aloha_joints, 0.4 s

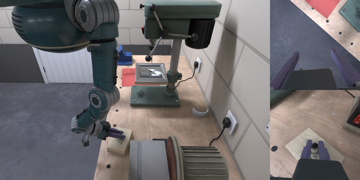R joints -7 14 -104 54 -49 -84 151, 87 -172 58, 72 -26 -64, -34 -94 0, 16. L joints 48 64 -56 108 72 -91 39, 310 283 313, 0 0 -100, 0 -100 0, 80. Torso joints 878. Camera -258 -628 739, 56 59 -59, 72 -69 0
[0.839, 1.111, -0.977, 1.894, 1.258, -1.589, 0.686, 1.00, -0.127, 0.240, -1.808, 0.941, -0.848, -1.468, 2.628, 0.20, 0.878]

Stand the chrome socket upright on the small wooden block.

[0.838, 1.112, -0.977, 1.894, 1.259, -1.589, 0.685, 1.00, -0.130, 0.232, -1.806, 0.927, -0.848, -1.463, 2.632, 0.45, 0.878]
